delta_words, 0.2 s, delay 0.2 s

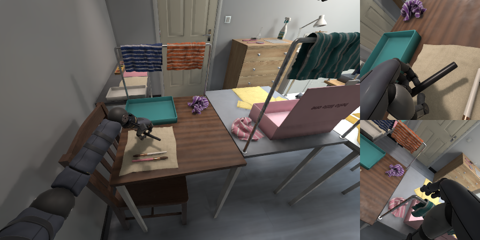R 325 -19 354, 0 100 0, -16 0 99, 96, tips 15 -12 123, 21 106 124, 4 106 125, -13 107 122, -28 104 102. L -171 523 503, 0 100 1, -49 0 -87, 6, tips 17 -32 106, 18 -61 108, 7 -44 64, -10 -41 58, -22 -42 52. Base. Head -9 40. Camera 1358, 0 64 77, 100 0 0

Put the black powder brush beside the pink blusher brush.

R away 1 L right 12 down 1 near 52 ccw 14 close 6t500497499i500504499m500500500r500500500l501501500
